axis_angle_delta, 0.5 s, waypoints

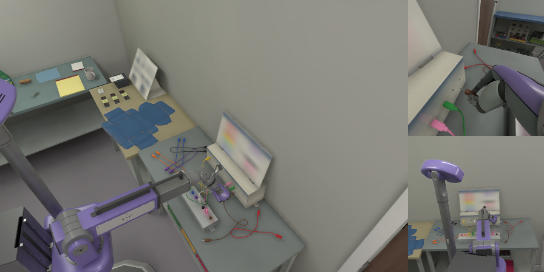R 773 119 96, 47 25 -85, 24 -96 -15, 0, tips 18 39 122, 16 60 122, 7 32 70, -8 29 64, -17 31 57. Base. Camera 400 -661 1392, 21 68 -70, 95 -32 -3

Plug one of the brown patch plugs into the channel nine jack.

position: 1.5 0.5 -2.0; rotation: 0.13 0.95 -0.30 1.3; thumb: 0.0 1.1 -0.4; index: 0.1 -1.0 -0.2; middle: 0.0 0.0 -0.1; ring: 0.0 0.0 -0.2; little: 0.1 0.0 0.1
base: 0.0 0.0 0.0
